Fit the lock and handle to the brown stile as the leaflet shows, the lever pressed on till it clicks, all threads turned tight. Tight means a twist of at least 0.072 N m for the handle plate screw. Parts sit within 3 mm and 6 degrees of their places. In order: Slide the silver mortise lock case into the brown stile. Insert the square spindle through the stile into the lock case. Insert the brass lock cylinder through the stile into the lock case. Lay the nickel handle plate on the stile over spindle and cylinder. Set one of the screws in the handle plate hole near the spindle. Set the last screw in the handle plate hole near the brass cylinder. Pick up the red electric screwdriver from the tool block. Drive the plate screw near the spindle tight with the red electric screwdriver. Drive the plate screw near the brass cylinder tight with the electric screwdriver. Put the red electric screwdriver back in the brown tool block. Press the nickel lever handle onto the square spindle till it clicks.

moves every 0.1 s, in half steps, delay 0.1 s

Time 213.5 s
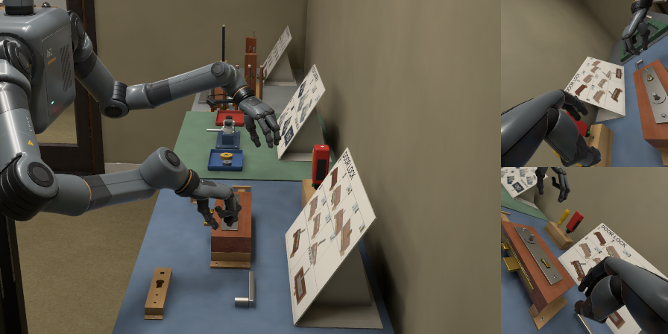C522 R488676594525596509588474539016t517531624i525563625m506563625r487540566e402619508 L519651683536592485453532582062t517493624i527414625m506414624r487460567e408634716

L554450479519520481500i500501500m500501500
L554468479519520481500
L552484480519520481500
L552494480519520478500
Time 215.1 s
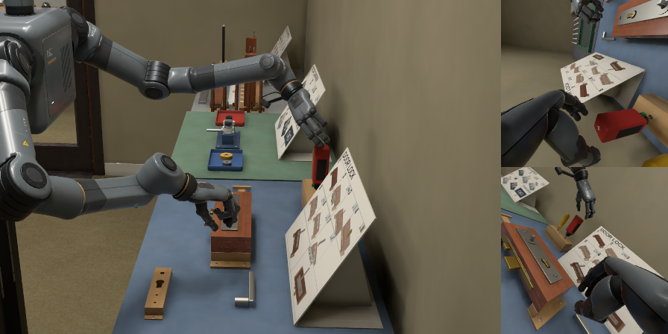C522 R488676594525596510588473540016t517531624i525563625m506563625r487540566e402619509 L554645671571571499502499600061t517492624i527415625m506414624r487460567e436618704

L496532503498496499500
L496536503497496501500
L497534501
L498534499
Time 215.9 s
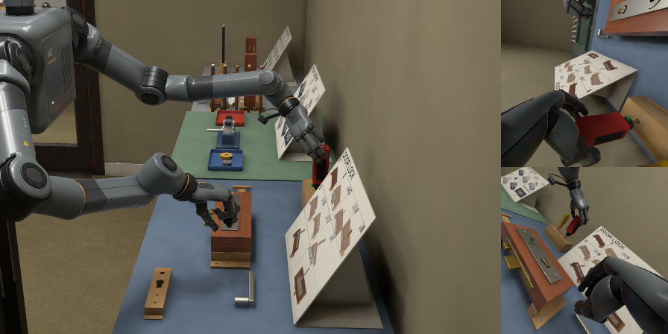C522 R488676593525596510588473540016t517531624i525563625m506563625r487540566e402619508 L553657671571571499500501600061t517492624i527415625m506414624r487460567e434621702

Lt500495500i500505500m500505500
hold
Lt500495500i500505500m500505500
Lt500496500i500505500m500505500
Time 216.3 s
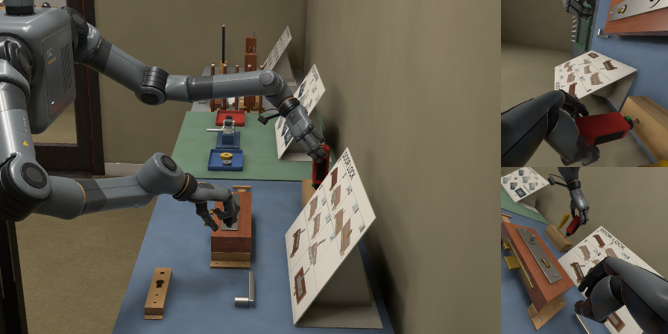C522 R488676593525596510588473540016t517531624i525563625m506563625r487540566e402619508 L553657671571571499500501600052t517488624i527419625m506419624r487460567e434621702

Lt500496500i500505500m500505500
Lt500496500i500505500m500505500
Lt500496500i500505500m500505500
Lt500496500i500505500m500505500
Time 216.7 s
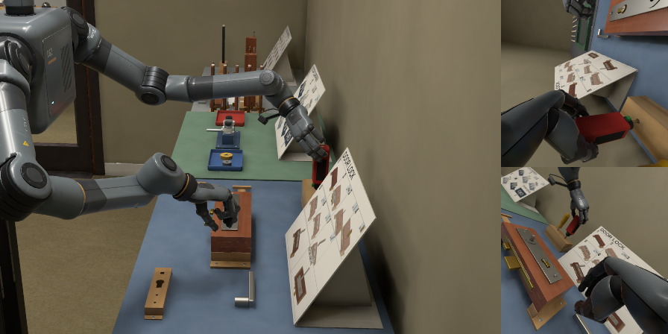C522 R488676593525596510588473540016t517531624i525563625m506563625r487540566e402619508 L553657671571571499500501600042t517483624i526425625m506425624r487460567e434621702

Lt500496500i500505500m500505500
Lt499500500i500501500m500501500
Lt501487498i500506499m500505499r500500498
Lt502473493i499512497m500511496r500500497
Lt503464489i499517495m500516494
Lt503466489r500500497
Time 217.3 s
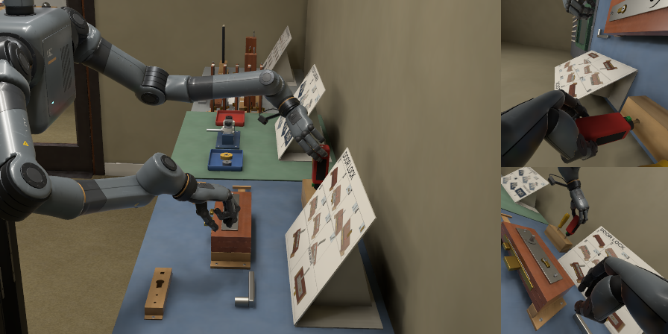C522 R488676594525596510588473540016t517531624i525563625m506563625r487540566e402619508 L553657671571571499500501600036t517480623i526428625m506428624r487460564e434621702

Lt503465489i498519495m500518494r500500497
hold
Lt504466489r500500497
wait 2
L500472500t504465488r500499497
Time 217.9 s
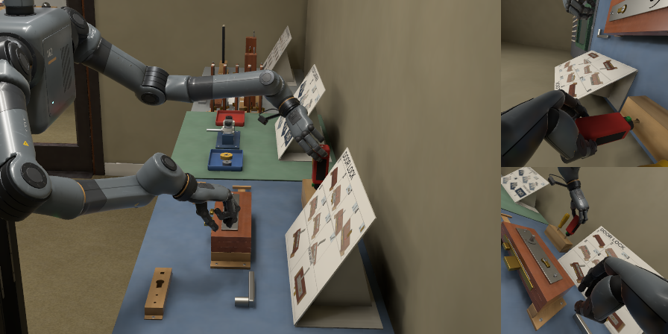C522 R488676594525596510588473540016t517531624i525563625m506563625r487540566e402619508 L553657671571571499500501600036t516480623i526428625m506428624r487460560e434621702

L499446502
L499430502
L496428500
L488422500501504498500r500499499
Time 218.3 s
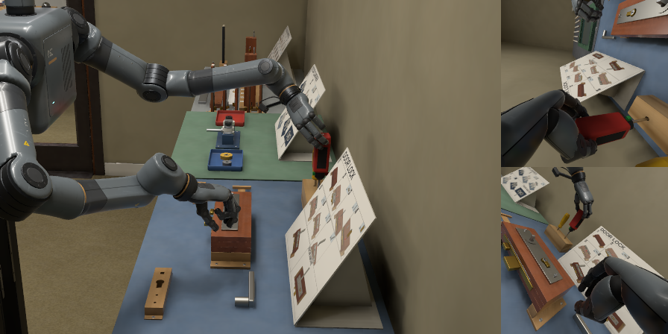C522 R488676594525596510588473540016t517531624i525563625m506563625r487540566e402619508 L553642671571571499500501600036t517480623i526428625m506428625r487459557e435619705

L479426505502510496500
L458438507500522496500
L439454508500532496500
L426466506503536495500
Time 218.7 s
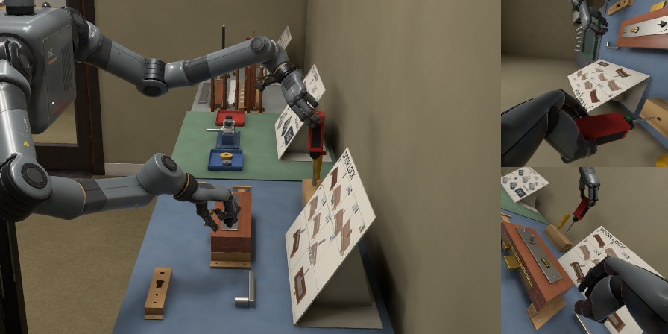C522 R488677593525596511588473540016t517531624i525563625m506563625r487540566e402619508 L545631672572569489515500599036t517480623i526428625m506428625r486458557e432617711

L423470499502538496500
L417476494503540499500
L414480490503540499500
L411486488502538501500
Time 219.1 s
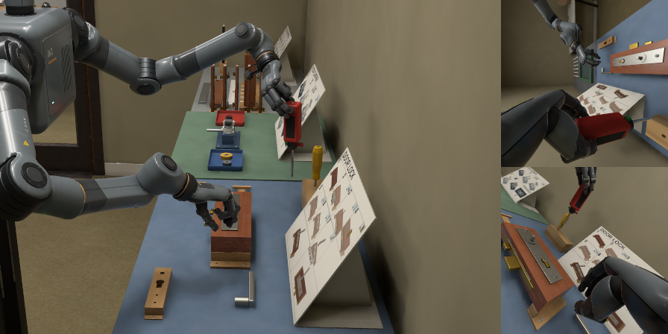C522 R488676594525596511588473540016t517531624i525563625m506563625r487540566e402619508 L527626671568567471543496590036t517480623i526428625m506428625r486458557e425619718

L406488485501538503500
L403490486500538504500
L401492485499538506500
L402500483498536508500
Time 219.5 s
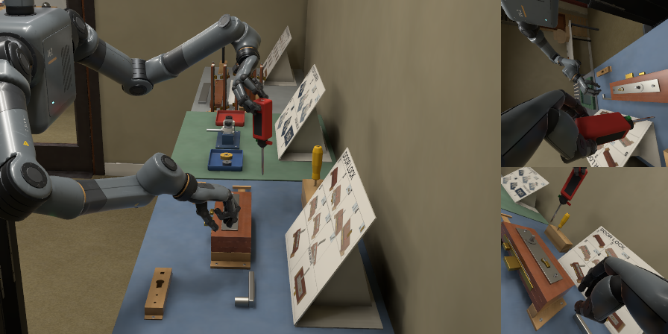C522 R488676594525596510588473540016t517531624i525563625m506563625r487540566e402619508 L502623666554569452569497573036t517480623i526428625m506428625r486458557e418621723

L411510484498532508500
L442530489499520506500
L475548496501510503500
L494544499499504502500
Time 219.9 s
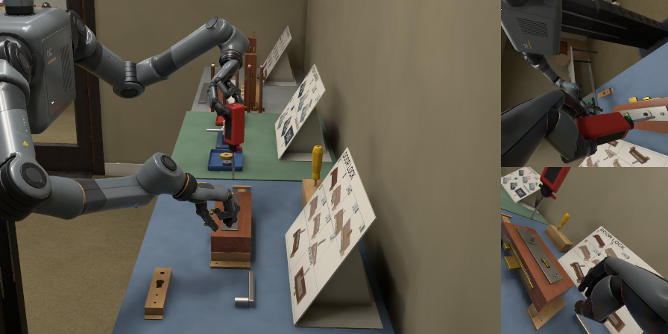C522 R488676593525596510588473540016t517531624i525563625m506563625r487540566e402619508 L492630664545571446577499564036t517480623i526428625m506428625r486458557e412624724

L500524500
L500508500
hold
hold
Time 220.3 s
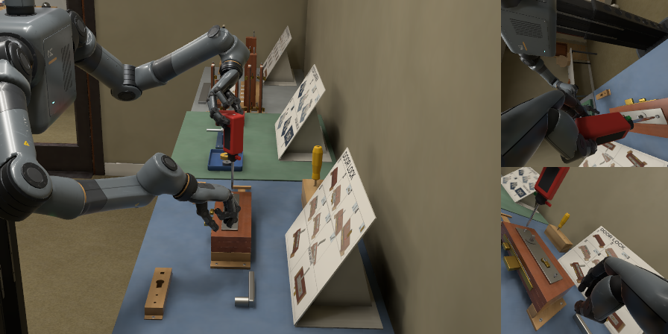C522 R488676594525596510588473540016t517531624i525563625m506563625r487540566e402619508 L492633664545571445577500563036t517480623i526428625m506428625r486458557e411625724

hold
L500504500
L501510498
L499510497
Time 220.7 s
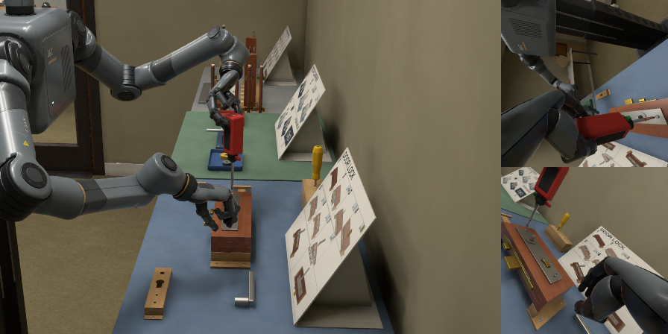C522 R488676594525596510588473540016t517531624i525563625m506563625r487540566e402619508 L492635664545571445577500563036t517480623i526428625m506428625r486458557e411625723

L498508499
L498508499
L498506499
L500502500
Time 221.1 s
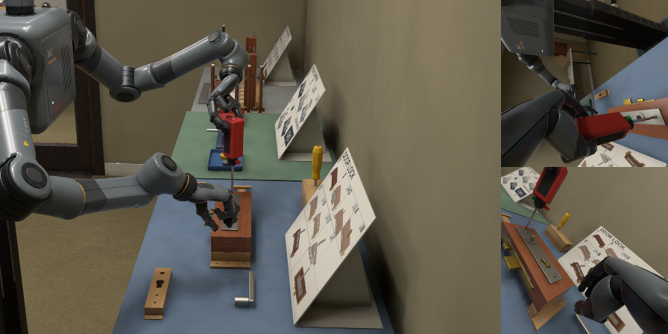C522 R488676594525596510588473540016t517531624i525563625m506563625r487540566e402619508 L492636664545571445577500564036t517480623i526428625m506428625r486458557e410626723

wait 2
L500506500
L499510502
L499512502
hold
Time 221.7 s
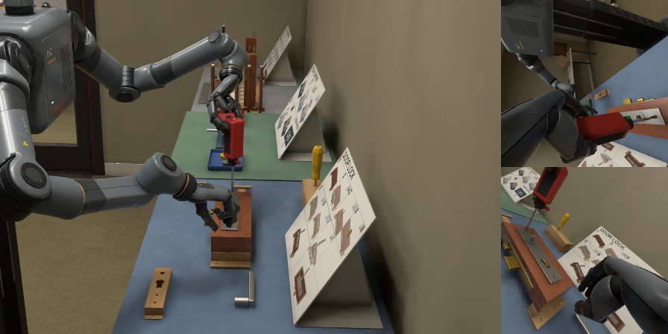C522 R488676593525596510588472540016t517531624i525563625m506563625r487540566e402619509 L492637664545570445577500563036t516480623i526428625m506428625r486458557e410626723

hold
hold
R502500501 Lt506466489m500518493r500499500
hold
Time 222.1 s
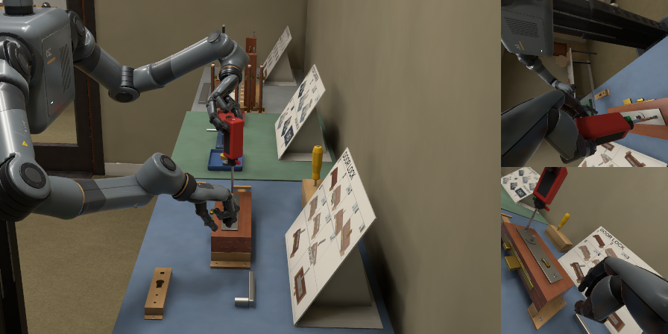C522 R488676593525596511588472540016t517531624i525563625m506563625r487540566e402619509 L492637664545570445577500563036t516480623i526428625m506428625r486458557e410626723

hold
hold
hold
hold
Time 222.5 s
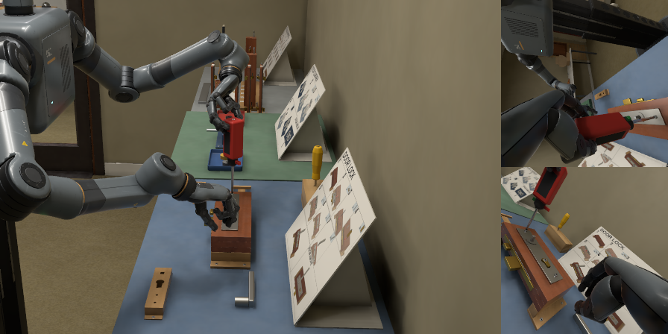C522 R488676593525596511588472540016t517531624i525563625m506563625r487540566e402619508 L492637664545570445577500564036t517480623i526428625m506428624r486457557e410626723

L500510500
hold
L502510501
hold
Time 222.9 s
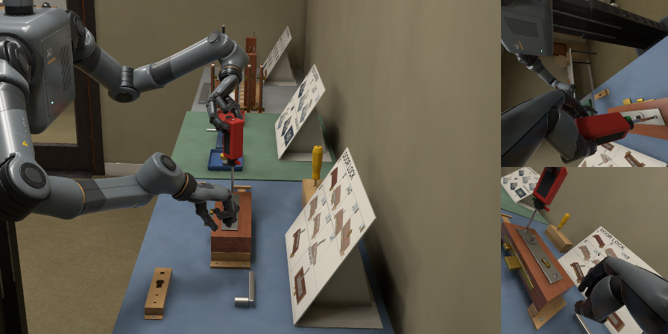C522 R488676593525596510588472540016t517531624i525563625m506563625r487540566e402619508 L492637664545570445577500564036t517480623i526428625m506428624r486457557e410626723

hold
hold
hold
L500510500
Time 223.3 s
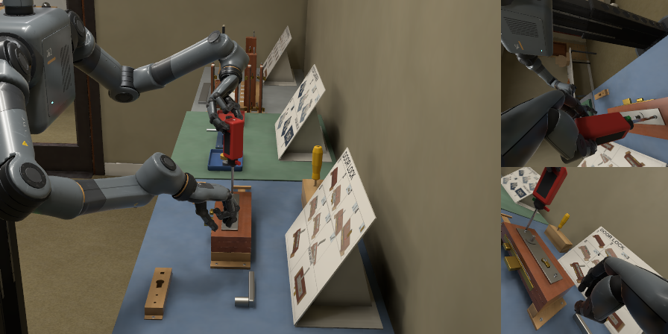C522 R488676593525596510588472540016t517531624i525563625m506563625r487540566e402619508 L492637664545570445577500564036t517480623i526428625m506428624r486457557e410626723

hold
L502510501
hold
hold
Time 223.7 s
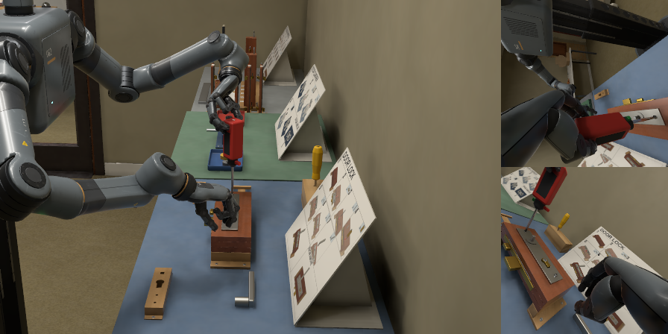C522 R488676593525596510588472540016t517531624i525563625m506563625r487540566e402619508 L492637664545570445577500564036t517480623i526428625m506428624r486457557e410626723

hold
L500510500
hold
L502510501
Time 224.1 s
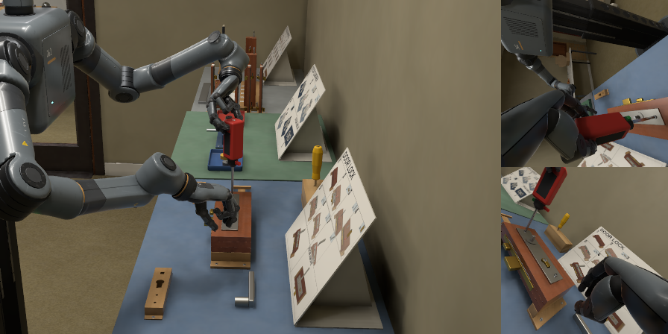C522 R488676593525596510588472540016t517531624i525563625m506563625r487540566e402619508 L492637664545570445577500564036t517480623i526428625m506428624r486457557e410626723

hold
hold
hold
hold
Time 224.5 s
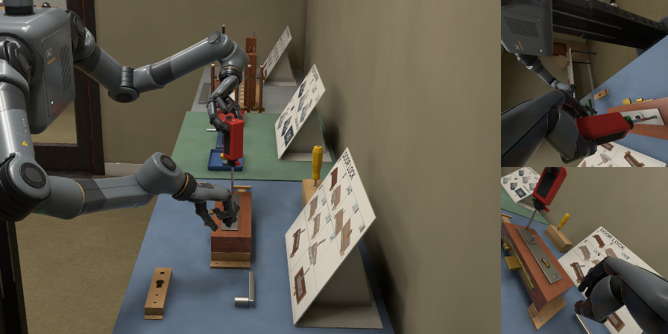C522 R488676593525596510588472540016t517531624i525563625m506563625r487540566e402619508 L492637664545570445577500564036t517480623i526428625m506428624r486457557e410626723

L500510500
hold
L502510501
hold
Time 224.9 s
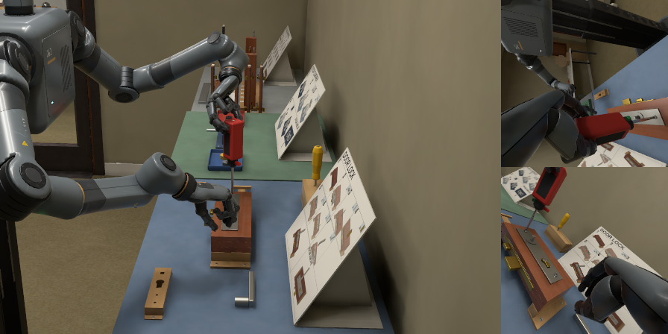C522 R488676593525596510588472540016t517531624i525563625m506563625r487540566e402619508 L492637664545570445577500564036t517480623i526428625m506428624r486457557e410626723

hold
hold
hold
L500510500
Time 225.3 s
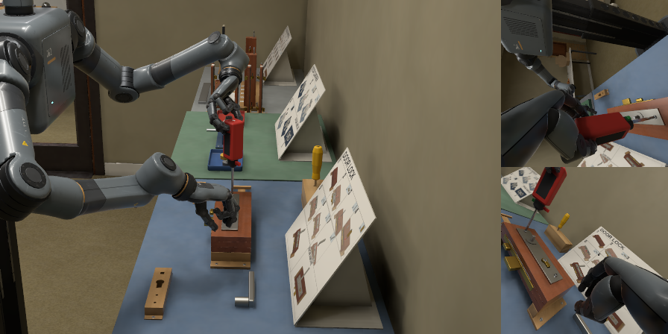C522 R488676593525596510588472540016t517531624i525563625m506563625r487540566e402619508 L492638664545570445577500564036t517480623i526428625m506428624r486457557e410626723

hold
hold
hold
L502510501
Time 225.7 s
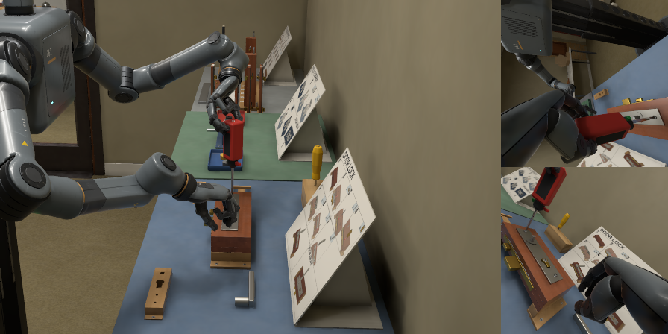C522 R488676593525596510588472540016t517531624i525563625m506563625r487540566e402619508 L492638664546570445577500564036t518480623i526428625m506428624r486457557e409627723

hold
hold
Li498522494
hold
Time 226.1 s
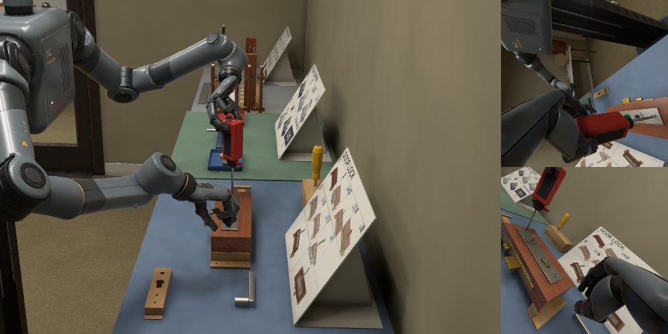C522 R488676593525596510588472540016t517531624i525563625m506563625r487540566e402619508 L492638664547570446576499565035t520479623i526426625m506428625r486457557e409627723

hold
Lt501468490
hold
hold
hold
hold
Lt500468490
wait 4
L501494498t499468490
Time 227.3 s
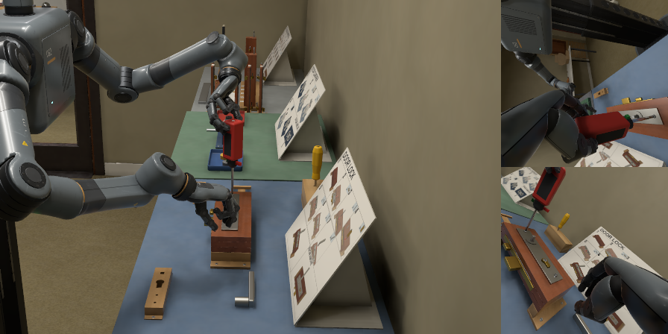C522 R488676593525596510588472540016t517531624i525563625m506563625r487540566e402619508 L492638664547570446576499565035t520479623i526426625m506428625r486457557e409627723

L499476497
L500458496
L497444485t500467489i498521494m500518493
L491454454
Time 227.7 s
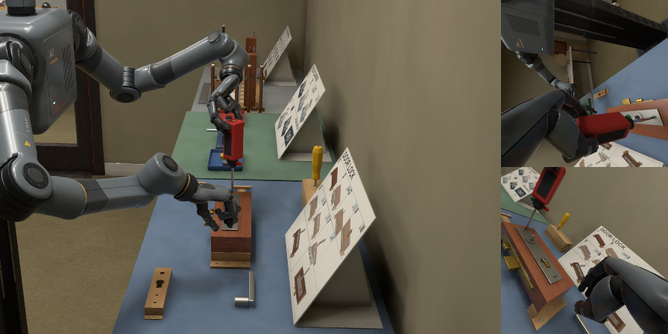C522 R489677594525596510588473540016t517531624i525563625m506563625r487540566e402619508 L493632664546570446577500564036t518480623i526428625m506428625r486457557e412625723

L492484423t505465488i499518495
L500496409500502500500
L502500403
L500498404500502500500
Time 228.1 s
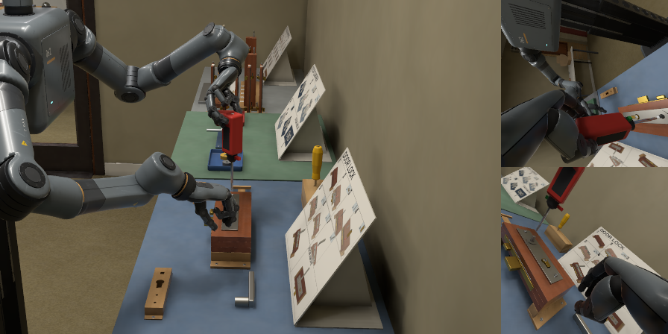C522 R488676593525596510588473540016t517531624i525563625m506563625r487540566e402619508 L492629646545571445578500563036t518480623i526428625m506428625r486457557e418626717

L495496404
L493496403500500500500
L496498407
L499510427500500500500
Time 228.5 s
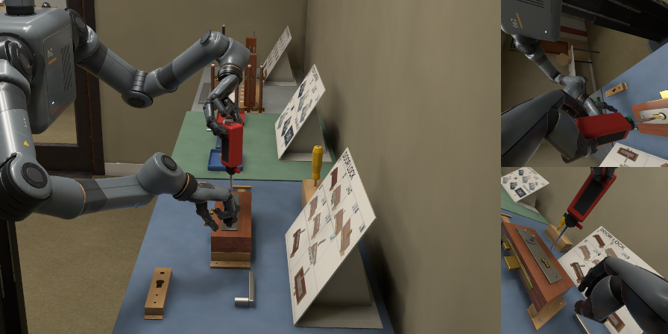C522 R488676593525596510588473540016t517531624i525563625m506563625r487540566e402619508 L491629622544572445578500562036t519480623i526428625m506428625r486457557e425627708

L499520452
L498522478t505465488m500517494
L497516496
L496508503
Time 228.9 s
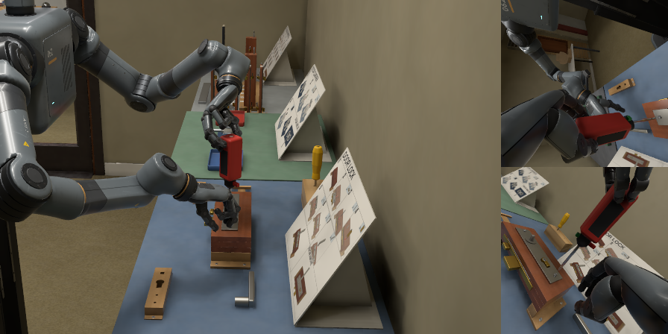C522 R488676593525596510588473540016t517531624i525563625m506563625r487540566e402619508 L491633616544572445578500562036t520480624i526428625m506428625r486457557e426628705

L497502501
hold
hold
L504502502
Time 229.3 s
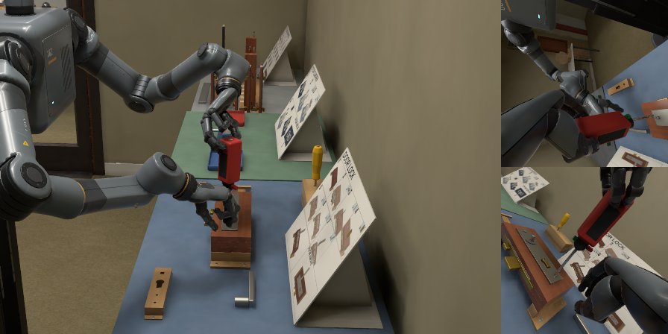C522 R488676593525596510588473540016t517531624i525563625m506563625r487540566e402619508 L491634616544571445578500562036t521480624i526428625m506429624r486457557e426628705

L507504504
L508504502501500498500
L506504501
L502506501
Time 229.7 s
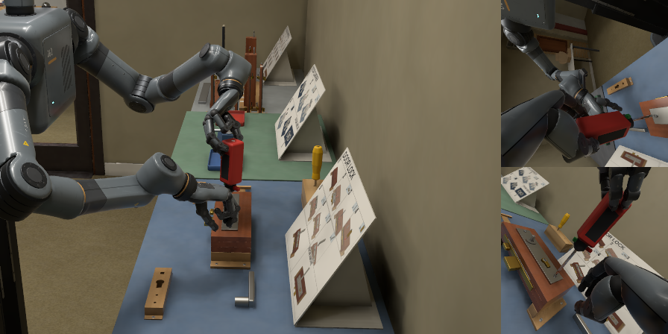C522 R488676594525596510588473540016t517531624i525563625m506563625r487540566e402619508 L493635616544571446578499562036t521480624i526428625m506429624r486457557e426628704

L500506500
hold
L499502502
hold
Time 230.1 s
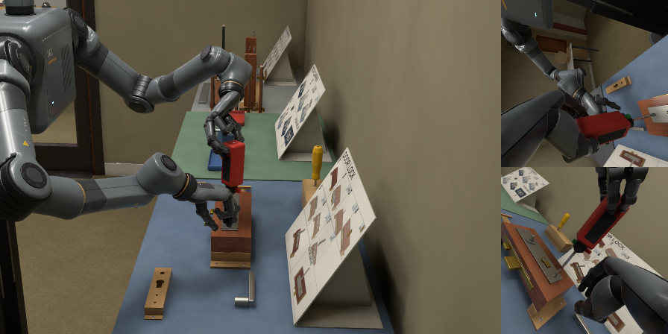C522 R488676594525596510588473540016t517531624i525563625m506563625r487540566e402619508 L493636616544571446578499562036t521480624i526428625m506429624r486457557e426628704

hold
L500506500
L500510500
L500512500
hold
